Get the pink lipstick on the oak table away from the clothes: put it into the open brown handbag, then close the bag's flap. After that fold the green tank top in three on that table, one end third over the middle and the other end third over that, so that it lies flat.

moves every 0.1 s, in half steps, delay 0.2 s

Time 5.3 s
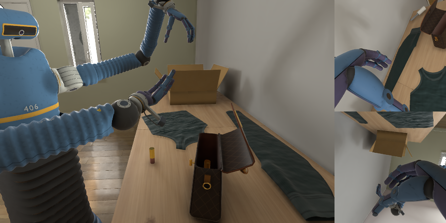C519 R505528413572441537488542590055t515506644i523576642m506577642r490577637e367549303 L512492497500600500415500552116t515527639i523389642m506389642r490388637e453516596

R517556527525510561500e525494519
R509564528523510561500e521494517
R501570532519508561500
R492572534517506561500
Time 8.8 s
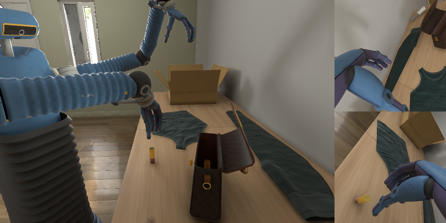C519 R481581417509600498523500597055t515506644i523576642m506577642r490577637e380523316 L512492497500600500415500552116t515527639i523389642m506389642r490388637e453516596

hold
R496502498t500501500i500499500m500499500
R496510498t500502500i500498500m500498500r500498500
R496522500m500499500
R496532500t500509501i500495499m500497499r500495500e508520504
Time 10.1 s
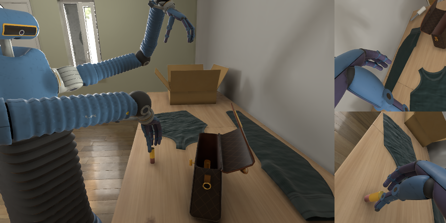C519 R481598417509600498523500597037t515515644i523567642m506569642r490568637e381531316 L512492497500600500415500552116t515527639i523389642m506389642r490388637e453516596

Rt500508500i500496499m500497499
Rt500499500i500499500m500498500
Rt500498500
hold
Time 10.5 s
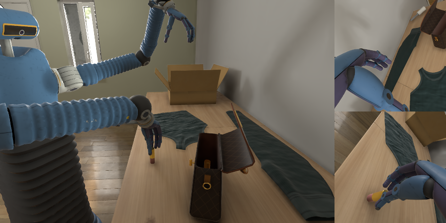C519 R481600417509600498523500597028t515522645i523564641m506567641r490566637e381533316 L512492497500600500415500552116t515527639i523389642m506389642r490388637e453516596

hold
Rt500501500i500499500m500499500r500498500
Rt500504500i500496500m500495500r500495500
hold
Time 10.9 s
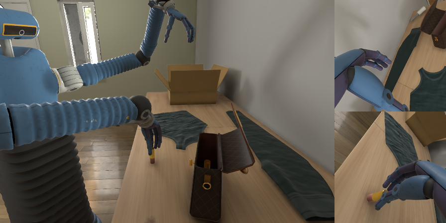C519 R481600417509600498523500597032t515518645i523565642m506566642r490566637e381533316 L512492497500600500415500552116t515527639i523389642m506389642r490388637e453516596

R498498500t500504500i500496500m500495500r500495500
Rt500504499i500496500m500495500r500495500
Rt500504499i500496500m500495500r500495500
Rt500499500i500499500m500499500r500495500
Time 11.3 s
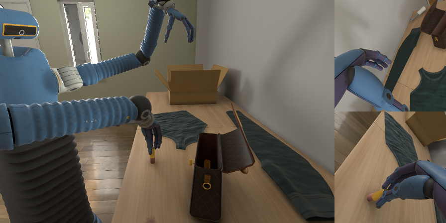C519 R481601417509600498523500597022t515522644i523560642m506560642r490559637e381533316 L512492497500600500415500552116t515527639i523389642m506389642r490388637e453516596

Rt500503500i499498499m500499499r500497500
Rt500509500i499495498m500497498r500499500
Rt501515500i499493497
Rm500496498
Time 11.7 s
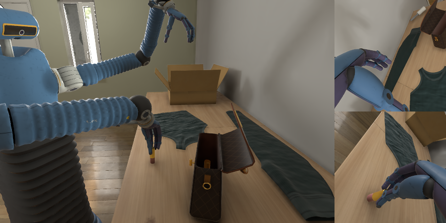C519 R481600417509600498523500597020t515524644i523559642m506559642r490554637e381533316 L512492497500600500415500552116t515527639i523389642m506389642r490388637e453516596

Rt501513500i499492498m500494498r500498500
Rt500507500i499494498m500494498
hold
hold
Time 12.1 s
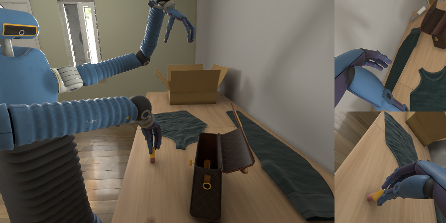C519 R481600417509600498523500597017t515527645i523559642m506560642r490553637e381533316 L512492497500600500415500552116t515527639i523389642m506389642r490388637e453516596

R498488498m500495498
R500476496
R504458492e508484508
R511442486e504478506
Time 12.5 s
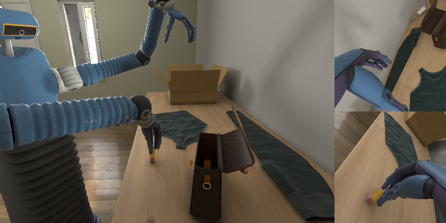C519 R481599417509600498523500597018t515526645i523559642m506559642r490553637e381533316 L512492497500600500415500552116t515527639i523389642m506389642r490388637e453516596

R525428471e506480508
R538418458e509478512
R546418450e511482515
R548418448e515480519
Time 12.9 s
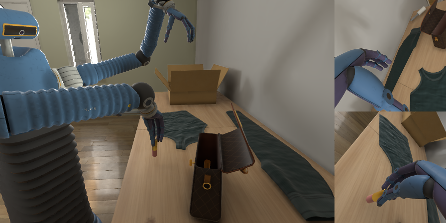C519 R485587413509600498523500597018t515526645i523559642m506559642r490553637e381528316 L512492497500600500415500552116t515527639i523389642m506389642r490388637e453516596

R549418446e519480523
R547416446e521480525
R546418448e523476529
R548422448e525478533
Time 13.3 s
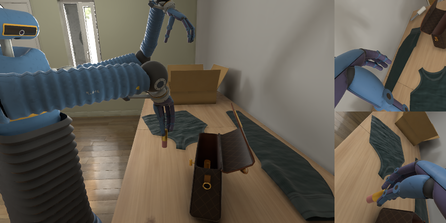C519 R497568400508600498523500597018t515526645i523559642m506559642r490553637e383521319 L512492497500600500415500552116t515527639i523389642m506389642r490388637e453516596

R553426444e530478539
R557434439
R563464433
R565488427t501510500i499493498m500494498e545510556
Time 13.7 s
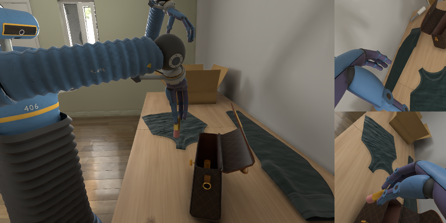C519 R509554388508600499523499597018t515526645i523559642m506559642r490553637e387516325 L512492497500600500415500552116t515527639i523389642m506389642r490388637e453516596

R561504433t501512500e547512560
R551508444i499492498e547512560
R534506464m500494497
R517504477
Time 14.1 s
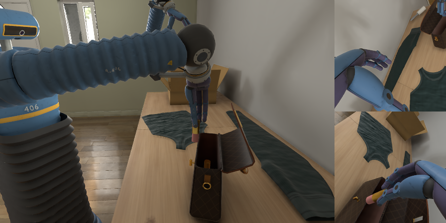C519 R521553376508600499523499597017t515527645i523559642m506559643r490553637e394518333 L512492497500600500415500552116t515527639i523389642m506389642r490388637e453516596

R505500488t501508500i499494498
Rt500506500i499495498
R498496500498500500500
Rm500495498
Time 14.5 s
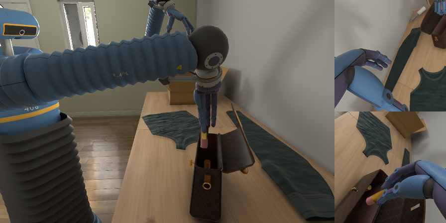C519 R525555371508600499523499597017t515527645i523558642m506559643r490553637e397519338 L512492497500600500415500552116t515527639i523389642m506389642r490388637e453516596

hold
hold
hold
R496502500
